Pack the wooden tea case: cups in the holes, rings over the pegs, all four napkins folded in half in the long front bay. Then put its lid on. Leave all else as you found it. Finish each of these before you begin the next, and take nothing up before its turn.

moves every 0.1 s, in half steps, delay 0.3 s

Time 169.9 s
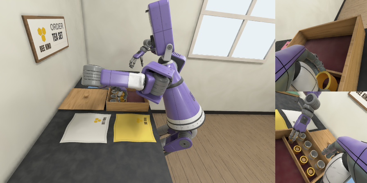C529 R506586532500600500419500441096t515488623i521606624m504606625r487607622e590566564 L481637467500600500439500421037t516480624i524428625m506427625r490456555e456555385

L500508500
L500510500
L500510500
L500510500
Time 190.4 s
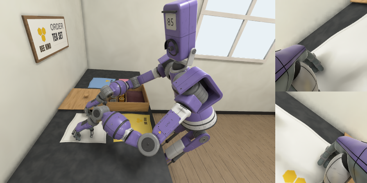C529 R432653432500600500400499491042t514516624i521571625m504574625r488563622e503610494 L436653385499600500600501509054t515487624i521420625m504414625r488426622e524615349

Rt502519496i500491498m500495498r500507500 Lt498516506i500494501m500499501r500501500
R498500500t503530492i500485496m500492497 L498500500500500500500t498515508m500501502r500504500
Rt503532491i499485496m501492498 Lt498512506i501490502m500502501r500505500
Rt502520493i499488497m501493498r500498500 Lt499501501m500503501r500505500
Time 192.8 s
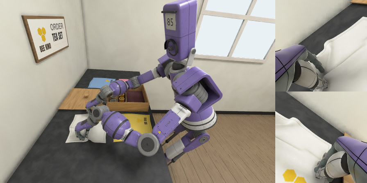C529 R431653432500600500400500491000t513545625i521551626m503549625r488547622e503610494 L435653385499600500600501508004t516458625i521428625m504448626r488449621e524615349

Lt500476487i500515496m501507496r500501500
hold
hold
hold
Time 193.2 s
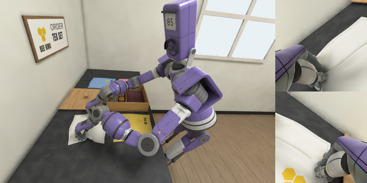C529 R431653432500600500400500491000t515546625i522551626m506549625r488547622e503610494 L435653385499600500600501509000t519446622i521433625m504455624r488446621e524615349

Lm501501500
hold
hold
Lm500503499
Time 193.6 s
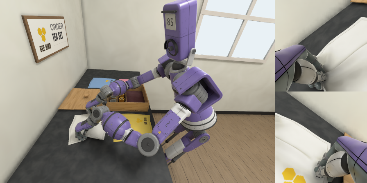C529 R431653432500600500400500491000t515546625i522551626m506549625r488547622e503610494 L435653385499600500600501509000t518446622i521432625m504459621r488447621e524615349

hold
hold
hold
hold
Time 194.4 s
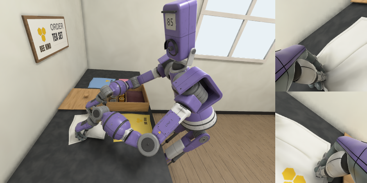C529 R431653432500600500400500491000t515546625i522551626m506549625r488547622e503610494 L435653385499600500600501509000t519445622i521432625m505460622r488447621e525615349

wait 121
Lm500501499
L500502500500500498500t499487494i499510498m499494502r499495502
Lt497517503i500495501m499472506r499479503
L500502500500500496500t496544504i500480501m499456505r500467501
L500504500500500494500t497552502i500476500m500454502r501467498
L498504500t498543499i500474499m501465499
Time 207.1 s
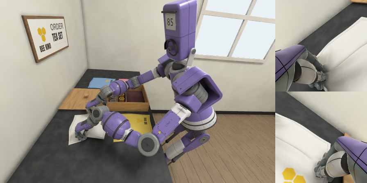C529 R431653432500600500400500491000t515546625i522551626m506549625r488547622e503610494 L435653385499600500600501509000t519445622i521432625m504458622r487444622e524615349

L498506500500500496500t499531495i500483498m501475497
Lt499511498i500488498m501480497
Lt499500500m501484498
Lt500495501i500498499m500490499
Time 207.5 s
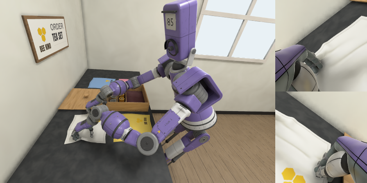C529 R432653432500600500400500491000t515546625i522551626m506549625r488547622e503610494 L435653385502600500600498509070t516496625i521408625m504414625r488409622e523614349

Lt500496501i500501500m500497501
Li500502500m500501501
Li500503501m499503502
L500504500i500505501m499505502
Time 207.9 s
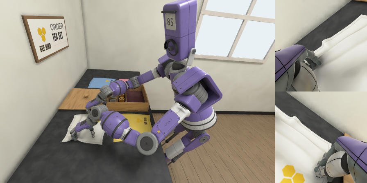C529 R432653432500600500400500491000t515546625i522551626m506549625r488547622e503610494 L435653385502600500600498509085t515499624i521401624m505398622r488407621e523614350

Li500505501m499506502
Lm499507502
Lm500509502
L502506498m500510502
L502506498m500511501
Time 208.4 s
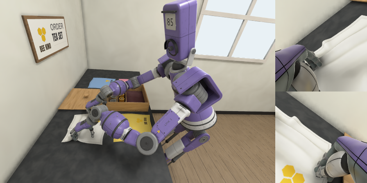C529 R431653432500600500400500491000t515546625i522551626m506549625r488547622e503610494 L435653386502600500600498508080t515499624i521407625m504400624r488407621e523614350

Lm499512501
L504506500m499512501
Lm500512500
Lm500511500
Lm500510500
L502504500m500509500
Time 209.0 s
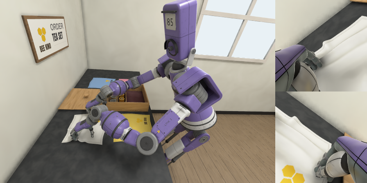C529 R431653432500600500400500491000t515546625i522551626m506549625r488547622e503610494 L435653385501600500600499508077t515499624i521407625m504405626r488407621e523614350

hold
L504506500
Lm500504500
hold
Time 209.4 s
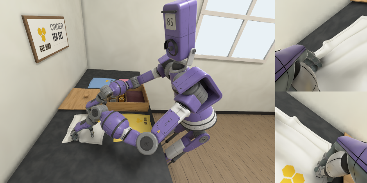C529 R431653432500600500400500491000t515546625i522551626m506549625r488547622e503610494 L435653385502600500600498509074t515499624i521408625m504412625r488407621e523614350

L502504500m500503500
Lm501502500
Lm501501500
hold
Lm500500501
hold
Rt504530486i497480491m499491495 Lm500499500
R500496500500500498500t502511495i499497499m498503499r498512502 Lm500499500
R500492500500500496500t500479502i500521502m499525502r498531503 Lm500498500
R498490498500500496500t500459501i501540500m498542502r498540500
R498494500t501461501i500532499m499533501r501528498 Lm500498500
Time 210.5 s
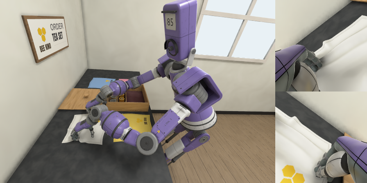C529 R431653432500600500400500491000t515546625i522552626m506549625r488547622e503610494 L435653385502600500600498509074t515499624i521408625m504411625r488407621e523614350

R500496500t500471498i499516498m499515498r502512498 Lm500497501
Ri498508498m499507497r502508498
hold
Lm500496500
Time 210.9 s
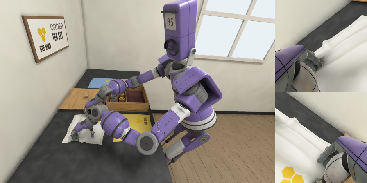C529 R431651432502600500400502491055t516514627i523584627m505585628r486585623e502609493 L435653385502600500600498509075t515499624i521408625m504410625r488407621e523614350

hold
hold
Lm500495501
Li500501500
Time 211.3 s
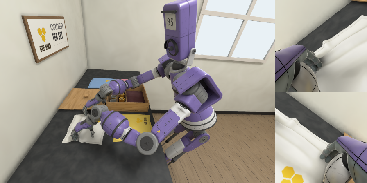C529 R432651432502600500400502491075t515502625i521592625m504592625r487593621e502609493 L435653385502600500600498509075t515499624i521407625m504410625r488407621e523614350

hold
Lm500495501
Lm500494501
hold
hold
hold
Lm501493500
hold
hold
Lm500493500
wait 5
L498498500
L498494500
L498490500502500500500
L500488500m500503500
Lm500505500
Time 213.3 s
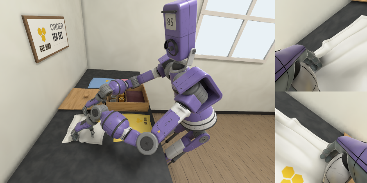C529 R432651432502600500400502491076t515501625i521592625m504592625r487593621e502609493 L435653385502600500600498509077t515499624i521408625m504405625r488407621e523614349

Lm500505500
Lm500503500
hold
Rt500502500i500497500m500497500r500497500 Lt500497500i500504500m500503500r500503500
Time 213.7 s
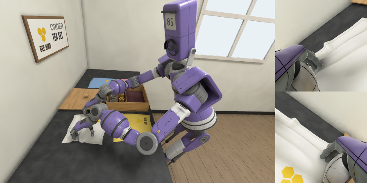C529 R432651432502600500400502491076t515501625i521592625m504592625r487593621e502609493 L435651385502600501600498509077t515499624i521408625m504405625r488407621e523614349

Rt500503500i500498500m500499500r500496500 L498498500t500492500i500507500m500508500r500509500
R498498498t500513500i500493500m500496500 L496496498t500489500m500511500r500511500
R496498496t500503500i500498500m500498500 L494496498t500496500i500506500m500505500r500505500
R496498494t500509500i500494500m500496500 L492496499500500502500t500496500i500505500m500505500r500504500
R498498494502502500500t500496500i500501500m500499500 L490496499i500503500m500501500
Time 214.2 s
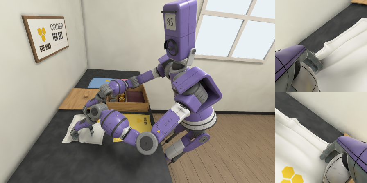C529 R431651432502600500400502491072t515504625i521590625m504590625r488590621e502609493 L435650385502600501600498509066t515494624i521413625m504412625r488413621e523613349

R498500494 L490498497498500502500t501487499i500507500m500504499
R498504496m500501500 L494504498t501500500i500501500m500501500
R500506498 L498508500t500491499i500506500m500504500
R500506500 L500510500t499504500i500498500m500499500
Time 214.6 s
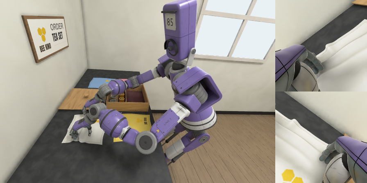C529 R431650431502600501400502492062t515509625i521586625m504587625r488589621e502609492 L433650385501600500600498509055t515488624i521418625m504418625r488419621e522613350

R500506500 L500508500
L500506500
R500502500 L500506500
hold
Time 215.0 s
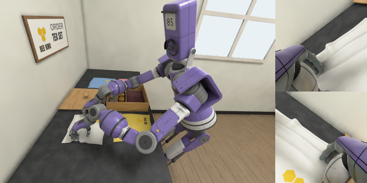C529 R430652430502600501400502492067t515506625i521588625m504588625r488589621e501609491 L432651384501600500600499509047t515483624i521422625m504420625r488419621e522613350

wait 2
R500502500
R500504500 L500504500
R500506500 L500506500
L500506500
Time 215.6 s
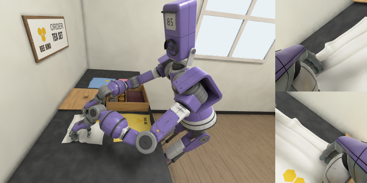C529 R431652430502600501400502492067t515506625i521588625m504588625r488589621e502609491 L432652384501600500600499509052t515486624i521420625m504419625r488419621e522613350

R500504500 L500504500
R500506500 L500506500
L500508500
R500508502500500498500m500501501 L500508500500500500500i500499501m500500501
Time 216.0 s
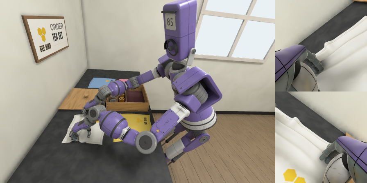C529 R430653430502600501400502492067t515506625i521588625m504588625r488589621e502609491 L432653384501600500600499509052t515486624i521420625m504419625r488419621e522614350

Ri501501500
hold
Li501498500m499500501
hold
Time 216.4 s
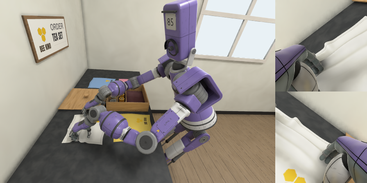C529 R430653430501600501400501492066t515506625i521587625m504588625r488589621e502609491 L432653385500600500600500509051t515486624i521420625m504419625r488419621e522614351

L502508500i501497500
hold
Rm501502501
R504508502t500505500i500494500m500495501r500494500 Lt501494500i499506500m501506500r500505500
R508506501500500498500t500510500i500489500m500489500r500489500 L506508500500500498500t501489500i499512500m501512500r500511500
R510508501t500511500i500488500m500488500r500488500 L510508499t500488500i500512500m501512500r500512500
R510508501500500498500t500510500i500488500m500501500r500488500 L512508499t500490500i500513499m500500499r500512500
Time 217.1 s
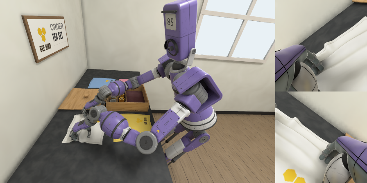C529 R430653430501600501400501492067t515506625i521588625m504587625r488589621e502610491 L432653385499600500600501509053t514487624i522418626m503419625r488419621e522614350

R510506501t500510500i500488500m500504500r500488500 L512508501500500498500t500496500i500507499r500505500
R510506501t500510500i500488500r500489500 L510508499t500498500i500506500r500504500
R508506500t500510500i500495500r500495500 L508506500t500498500m500498500
R508508500t500504500i499498500r500496500 L508506500t500502500i500501499m500500501r500498500
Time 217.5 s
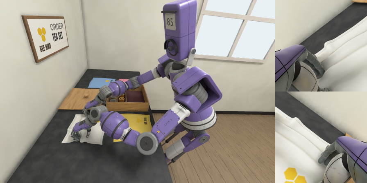C529 R431653430500600500400500492048t515517625i521575625m504584626r488576622e503610492 L433653385499600500600501509032t515475624i521430626m504425626r488432621e523614350

R510508501t500504500i499498499 L510508499t501490498i499508498m500505500r500498500
R512508501t500509497i499489497m500496499r500504500 L510508499t502479493i499515495m500509498r500499500
R510506501t501520493i499481495m500492499 L510506499t500501501i499500500m500501500r500499500
R510506501t503526489i499479494m500489499 Lt500497499i500503499m500503499r500501500
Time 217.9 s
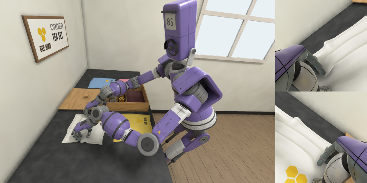C529 R433653431501600500400501492037t515527625i521570626m504588625r488566622e503611493 L435653385499600500600501509030t515472624i521432626m504421625r488435621e524615349

R508504501t502519492i500487496r500501500 L506504500t499511504i501494502m500501501r500502500
R508504501t499485505i501508503m500500501r500498500 Lm500508501
R508504501m500497501r500495500 Lm500511501
R508506501m500491501r500495500 Lt500501500m500506500
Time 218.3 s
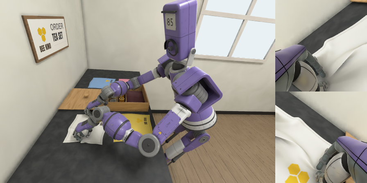C529 R435653431501600500400501492011t516543620i520557623m504582624r488570622e504611493 L436653385499600500600501508018t516464623i520439624m504423625r488433622e525616348

R506508500m500488500 Lt501488497i499506499m500503499r500501500
R508508500t500507498i500496499m500498499r500501500 Lt502478493i499512497m500504498
Rt501519494i499488496m500497498r500501500 Lt500497499i500501500m500504499r500502500
Rt500508498i500495499m500496499r500499500 Lt500497499i500502499m500507499r500503500
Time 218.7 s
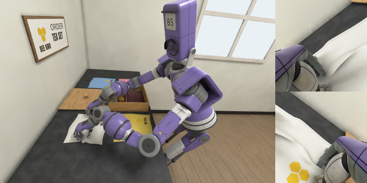C529 R436653431501600500400501492027t515530624i521564625m504580626r488566622e504612494 L436653385499600500600501508022t515469624i521436625m504428626r488435621e525615348

R504504500t501512496i500493498m500492499 L502506500t499515504i500493502m500509501r500499500
Rt502516493i500491497m500489499r500499500 Li500493502m500510500
Rm500490498r500499500 Li500494502m501510500
R500504500t502513494m500494499r500498500 L504510500m501509499
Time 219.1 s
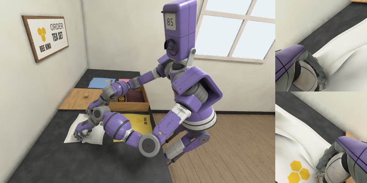C529 R436653431501600501400501492010t516542621i520557623m504578624r488566622e505612494 L436653385499600500600501508008t516458621i521442624m504429625r488437621e525616348

Rt501508497i499492498m500497500r500497500 Lm501508499
Rt501504499i499495499m500501501 Lm500508498
Rt500500501i500496499r500498500 Li501499500m500507498
Rt500498501i500498500m500502501r500498500
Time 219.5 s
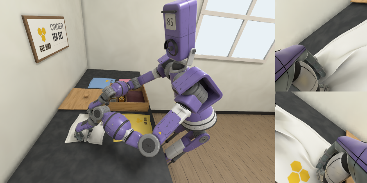C529 R437653431501600501400501492002t516545620i521557624m504567623r488564622e505612494 L436653385498600500600502508019t515470625i521437626m504435626r488435621e525615348

Rt500497502i500499500m500502501 Lt500501500i501499500
Rt500496501 Lt500502500m500498500
Rt500496502i500500501 Lm500495501
Rt500497501r500499500 Lm500494501
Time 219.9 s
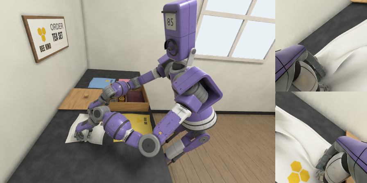C529 R437653431501600500400501492005t515542622i521556624m504568624r488560622e505612494 L436653385499600500600501509015t515469624i521436626m504442624r488435621e525615348

Rt500498501
Rr500499500 Lt499502500
Rr500499500
Rt501506498i500497499m500498500 L504508502t500496500i500505500m500505500r500505500
R502504500t502515494i500492497m500496499 L508508501t500496500
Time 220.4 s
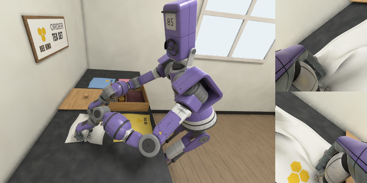C529 R437653431501600500400501492010t515538624i521556625m504569625r488559622e505612494 L436653385499600500600501509019t515470624i521436625m504436625r488435621e525616348

Rt503524489i499487494m500493498 L510506503i500506500m500505500r500505500
Rt503523489i499486494m500493498 L512508503t500496500i500502499m500505500r500505500
R502504500 L510508501
Ri499485494r500499500 Lt500497500
Rt503521490i499484494 L504506500t500497499i499505499m500503499r500504500
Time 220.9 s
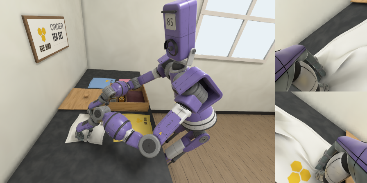C529 R437653431501600500400501492002t516543622i521555625m504565624r488558622e505612494 L437653385499600500600501509013t515467624i521436626m504440625r488440622e526616348

Ri499483493m500499500r500498500 Lt501486495i499511497m500506497
Lt500499500i500504500m500501499r500499500
Rm500499500 Li500502501m500499500r500498500
Rr500499500 Lt500499500i501500500m500501500r500501500
